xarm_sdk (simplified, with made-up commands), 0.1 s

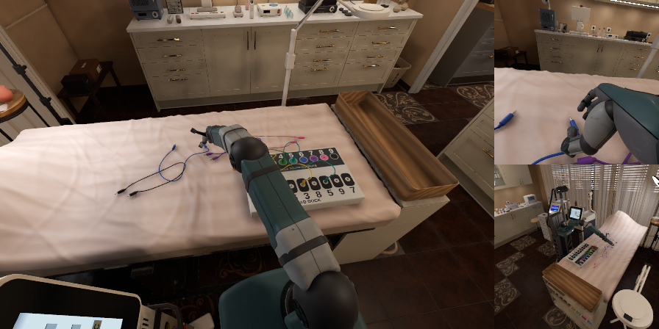R 848 204 54, 23 51 -83, 91 -42 -1, 22, tips 17 21 106, 17 72 108, 6 44 75. Base. Head -12 49. Camera 17 157 798, 64 -14 -75, -21 -98 0
arm.set_servo_cartesian([848.1, 204.3, 54.1, -179.6, -33.9, 65.1])
arm.set_gripper_position(194)
arm.move_thumb(16.6, 21.1, 106.1)
arm.move_index(16.6, 72.2, 108.0)
arm.move_middle(6.0, 43.9, 74.7)
base.move(0.0, 0.0, 0.0)
head.move(-12.3, 48.9)

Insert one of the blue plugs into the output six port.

arm.set_servo_cartesian([851.4, 208.9, 30.0, -180.0, -34.5, 65.0])
arm.set_gripper_position(197)
arm.move_thumb(16.7, 21.0, 105.5)
arm.move_index(16.7, 72.2, 108.1)
arm.move_middle(6.0, 43.9, 74.6)
